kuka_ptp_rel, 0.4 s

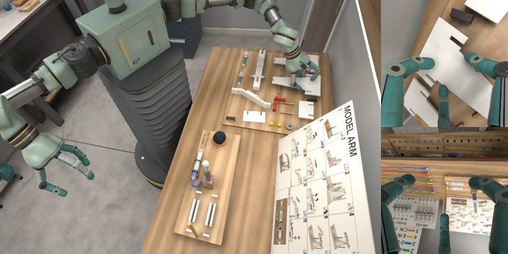R joints 78 92 -50 120 -114 103 90, 396 -444 264, 47 14 -87, 0 99 15, 91, tips 0 -59 146, 44 25 147, -44 25 147. L joints 80 62 -90 95 -148 82 -73, 590 456 52, 45 25 -86, 5 -97 -25, 60, tips 0 44 147, 23 -13 143, -37 -24 147. Torso joints 361. Base. Camera 839 -348 799, -49 33 -81, 69 71 -13

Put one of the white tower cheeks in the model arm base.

R: PTP_REL {A1 12.34, A2 -14.51, A3 -2.14, A4 -4.80, A5 -14.38, A6 24.51, A7 -14.15}
R: GRIP(59.3)
R: SET_thumb({thumb_x 0.0, thumb_y 12.3, thumb_z 0.0})
R: SET_index({index_x -11.7, index_y -6.9, index_z 0.0})
R: SET_middle({middle_x 11.7, middle_y -6.9, middle_z 0.0})
L: PTP_REL {A1 3.23, A2 -0.65, A3 2.52, A4 2.01, A5 4.16, A6 4.96, A7 1.34}
L: GRIP(44.9)
